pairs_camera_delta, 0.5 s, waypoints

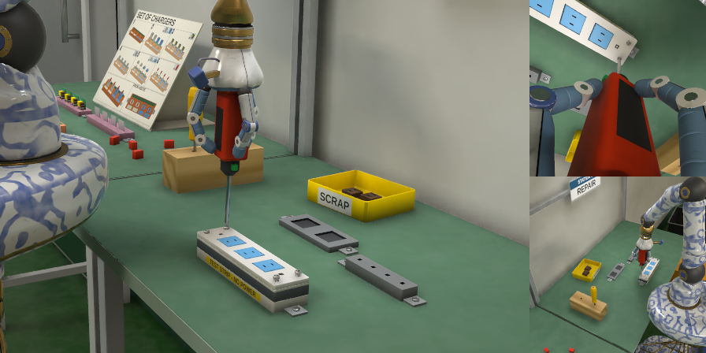R -52 -46 1182, -4 96 29, -52 -26 81, 39, tips 0 -25 144, 22 15 145, -29 9 145. Base. Camera 467, 3 -96 -28

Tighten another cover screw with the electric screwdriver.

position x=+0 y=+4 z=+1 rotation rx=+0.0 ry=+0.1 rz=-0.1 grip=-15 thumb thumb_x=+0 thumb_y=+24 thumb_z=-13 index index_x=-34 index_y=-17 index_z=-23 middle middle_x=+41 middle_y=-15 middle_z=-25
